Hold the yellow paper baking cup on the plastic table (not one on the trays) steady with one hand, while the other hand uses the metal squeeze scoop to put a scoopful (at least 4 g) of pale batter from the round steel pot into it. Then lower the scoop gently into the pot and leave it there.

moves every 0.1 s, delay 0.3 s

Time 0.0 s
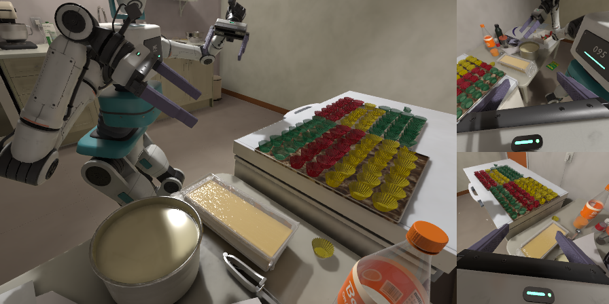C531 R486547382579561511505512401128e399570353 L496531489478553418402489519128e473545585

hold
R503502499
R508504497500501501500
R508504497e504501500
Re511507503
Re515510504
R500501500e517510505
Re518510506
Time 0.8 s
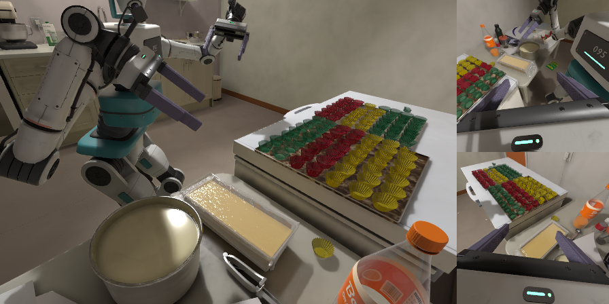C531 R488548381578561510504512401128e400569353 L496531489478553418402489519128e473545585

R503502499499501500460e514507505
R515509494499502501460e502501501
R528516489499503502460e496495497
R537521486499504503500
R542524484498504503500
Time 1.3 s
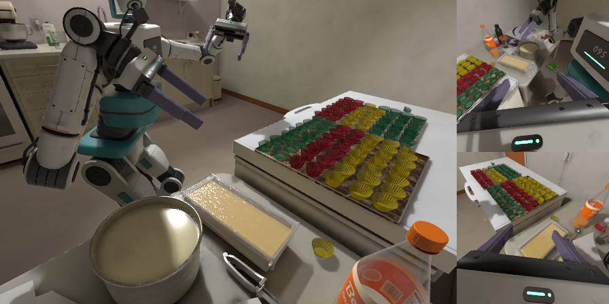C531 R490549380578561509503511401096e409575355 L496531489478553418402489519128e473545585

R544525484498505503500
R544525483498505503500
R544524483498505502500
R543523484499505502500
R542523485499505502500
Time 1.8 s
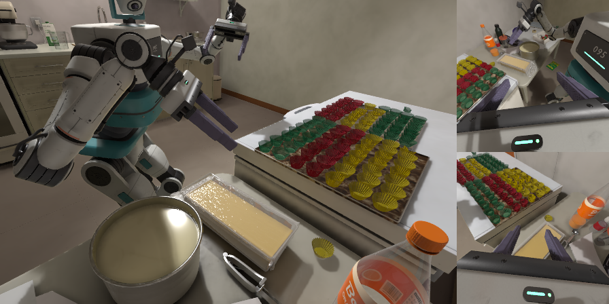C531 R511561371574567502495509401067e409569352 L496531489478553418402489519128e473545585

R540522485498504502500
R538521484498504502500
R538521483499505502500
R540522484499505502500
R542524485499504503500
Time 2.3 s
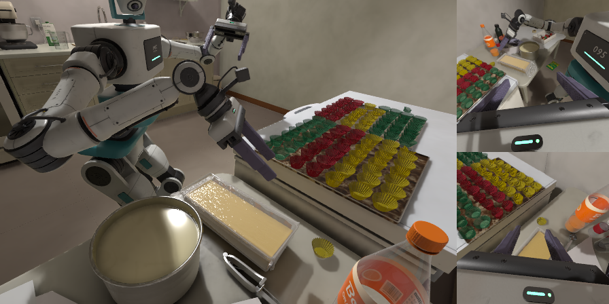C531 R531573363570571495487506401067e417554346 L496531489478553418402489519128e473545585

R543524485498504503500
R543525485498505502500
R540528486498504502500
R535532488499503502500
R529533490499503500500
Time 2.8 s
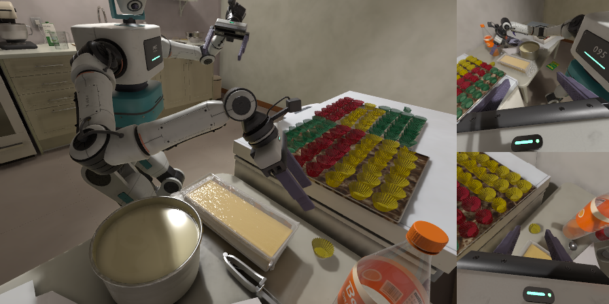C531 R555587352564575487478502403067e439561354 L496531489478553418402489519128e473545585

R522533492
R514528495
R508520497500500500500
R504510499
hold
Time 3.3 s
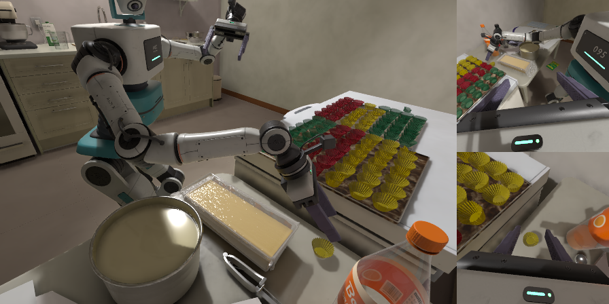C531 R571605346562577483473500404067e455564365 L496531489478553418402489519128e473545585

R500501499
hold
hold
R500502500
R499505500
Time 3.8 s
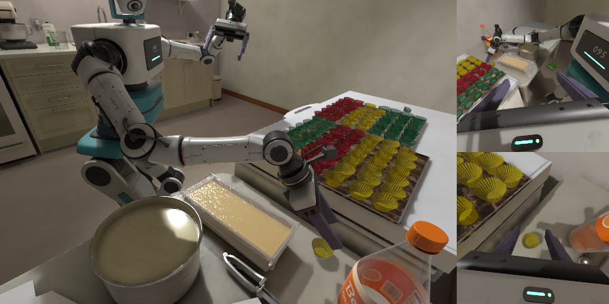C531 R572609345562577483473500404067e457565367 L496531489478553418402489519128e473545585

R498511501
R498516501
R498521501
R498522501
R498521500
